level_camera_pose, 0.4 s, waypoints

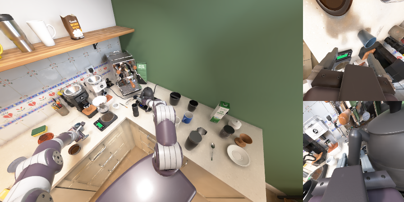R -121 729 739, -72 19 67, 69 32 65, 41. L -545 738 372, -25 77 59, -69 -57 45, 94. Base. Head -40 46. Camera 846, 0 72 69, 100 0 0
R470682435428519567569532565041 L364684343475577559431443545094 B500500500 E500500

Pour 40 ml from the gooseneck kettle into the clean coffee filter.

R470683435429519568570528565031 L364684343475577559431444545094
